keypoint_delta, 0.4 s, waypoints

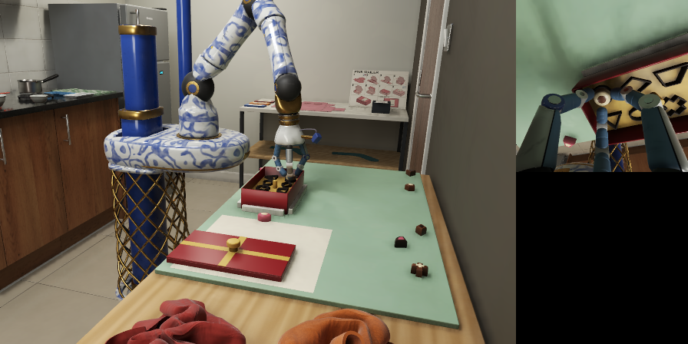R 105 359 1192, 8 100 2, -91 8 -40, 29, tips 0 -22 147, 20 11 146, -20 11 146. Base. Camera 424, 1 29 96, 100 -2 0

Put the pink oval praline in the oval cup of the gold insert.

R493460479503501501495501497t500499500i500500500m500500500 B500500500
